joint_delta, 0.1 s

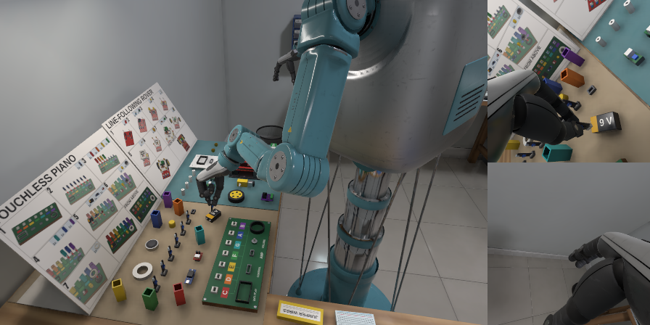R joints 64 36 -78 94 35 -68 64, 542 -165 255, 0 0 -100, 100 0 0, 96, tips 15 -12 123, 21 106 124, 4 106 125. L joints -21 31 -10 111 -13 -76 66, 268 399 74, -17 12 -98, -72 -69 4, 0, tips 15 -40 125, 16 -54 126, 6 -44 63. Torso joints 494. Base. Camera -376 774 668, 67 -52 -53, -62 -78 -2

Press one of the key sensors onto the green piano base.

R500500500500500499500500 L424481502559470478528500t502490497i501509497m500499499 B500500500
